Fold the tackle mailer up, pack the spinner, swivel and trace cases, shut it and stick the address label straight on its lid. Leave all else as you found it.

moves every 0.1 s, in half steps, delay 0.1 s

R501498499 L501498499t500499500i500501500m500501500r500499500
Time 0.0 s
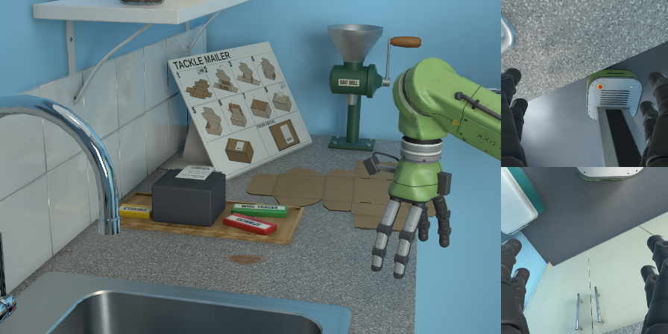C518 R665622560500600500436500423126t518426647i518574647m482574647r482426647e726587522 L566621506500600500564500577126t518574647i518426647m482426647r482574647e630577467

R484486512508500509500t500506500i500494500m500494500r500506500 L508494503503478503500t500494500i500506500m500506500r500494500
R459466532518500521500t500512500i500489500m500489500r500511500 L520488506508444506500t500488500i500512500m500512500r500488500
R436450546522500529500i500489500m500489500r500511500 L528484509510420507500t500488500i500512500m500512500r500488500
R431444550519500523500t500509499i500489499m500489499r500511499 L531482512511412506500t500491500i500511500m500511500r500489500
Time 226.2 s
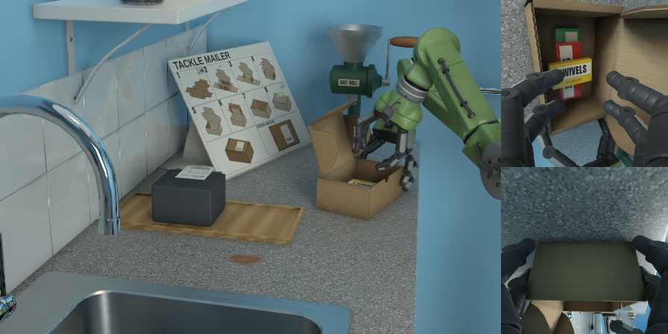C518 R575633631467584456582503443100t519442647i518558647m482562646r482438646e648610609 L567613608462589525426454549043t518530646i518470647m482470647r482530646e613595529

L504402487501500501500t500516500i500483500m500484500r500516500
L496402499t500518500i500481500m500482500r500519500
L476410515m500486500
L457430528497500497500
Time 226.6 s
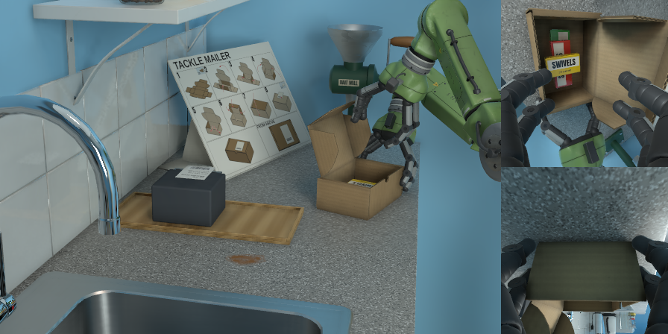C518 R575633631467584456582503443100t519442647i518558647m482562646r482438646e648610609 L567596606461588526426453549074t518546646i518455647m482455647r482544647e612586532

L440462539493500490500
L431490544489500483500
L439522537486500477500
L456546526485500476500
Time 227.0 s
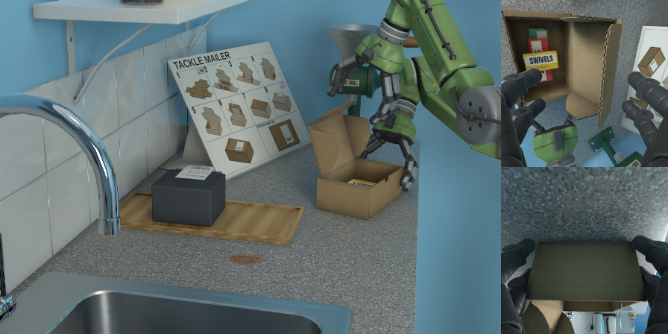C518 R575633631467584456582503443100t519442647i518558647m482562646r482438646e648610609 L556587614467592521423461551089t518553646i518447647m482447647r482553647e603574544

L477560511489500480500
L496560501492500486500
L506554494493500487500
L507542493495500489500
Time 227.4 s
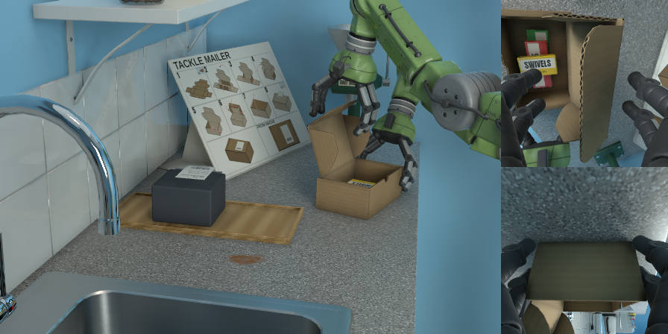C518 R575633631467584456582503443100t519442647i518558647m482562646r482438646e648610609 L550599618483598511419479554089t518553646i518447647m482447647r482553647e596573551

L519520485494500491500
L533498476496500493500
L549488467497500494500
L559490460
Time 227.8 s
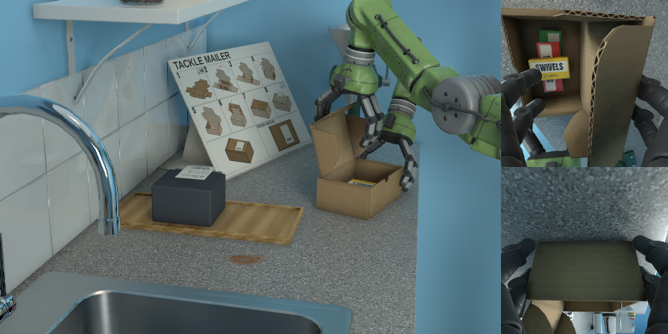C518 R575633631467584456582503443100t519442647i518558647m482562646r482438646e648610609 L554603615488599508418486555090t518553646i518447647m482447647r482553647e597573549

L564498457t501499501
L563508456t501497501i500502500m500502500r500497500
L554520461t500493500i500505500m500505500r500493500
L543526470t500486500i500515500m500515500r500483500
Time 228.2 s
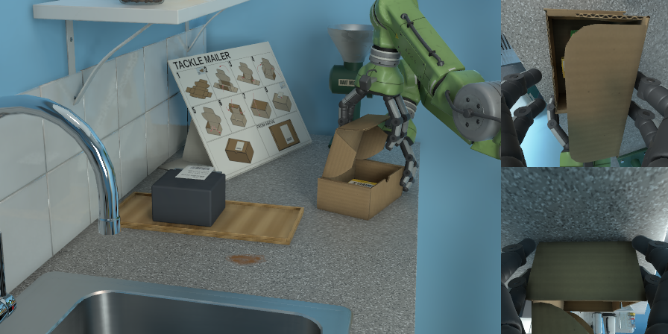C518 R575633631467583456583504444100t519442647i518558647m482562646r482438646e648610609 L566602607489599508417487555090t519553647i518447647m482447647r482554646e604574540

L529526481t500480499i500524499m500524499r500474499
L514520489t500484499
L506514494i500510499m500510499r500487499
L504508496t500492499i500505499m500505499r500492499
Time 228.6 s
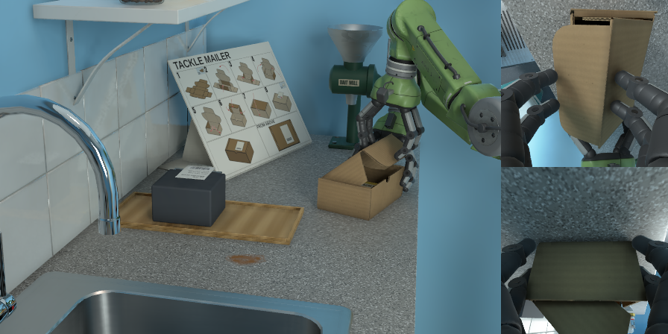C518 R575633631467584456583504444100t519442647i518558647m482562646r482438646e648610609 L572607603489599507417487555052t519536646i518468646m482467646r482535646e608579535

L501504499t500492499i500504499m500504499r500492499
L500502500
L496500501t500498500i500501500m500501500r500496499
L494500503501500501500t500503501i500496501m500496501r500501500
